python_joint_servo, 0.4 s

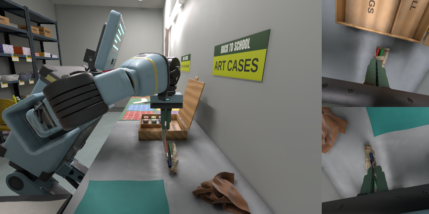R joints 152 44 -94 102 114 -98 -37, 497 -209 187, 0 6 -100, -100 -10 -1, 7. L joints 137 14 -80 91 102 -100 -4, 490 6 148, 1 -3 -100, 99 10 0, 2. Torso joints 275. Base. Camera 495 -791 398, -3 97 -23, 100 3 2
right.servo_j([2.660, 0.771, -1.642, 1.772, 1.989, -1.706, -0.640])
right.gripper.move(0.007)
left.servo_j([2.397, 0.236, -1.401, 1.591, 1.786, -1.754, -0.074])
left.gripper.move(0.002)
torso.move(0.275)
base.move(0.000, 0.000, 0.000)

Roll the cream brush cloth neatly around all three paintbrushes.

right.servo_j([2.688, 0.760, -1.654, 1.746, 2.008, -1.716, -0.653])
left.servo_j([2.408, 0.229, -1.391, 1.570, 1.793, -1.768, -0.084])
left.gripper.move(0.000)
